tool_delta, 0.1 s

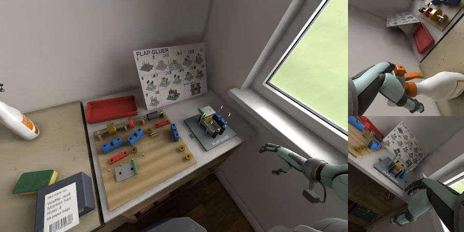R 391 439 188, -5 98 17, -28 -18 94, 64, tips 13 1 105, 18 78 105, 4 77 105. L -584 327 328, -32 91 27, -65 0 -76, 71, tips 13 6 104, 17 -78 106, 3 -77 105. Base. Head -22 36. Camera 1258, 7 76 65, 100 -9 0

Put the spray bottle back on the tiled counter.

R500500500500500500499t500500500i500500500m500499500 L500500500500500500499t500498500i500500500m500500500 B500500500 E501500
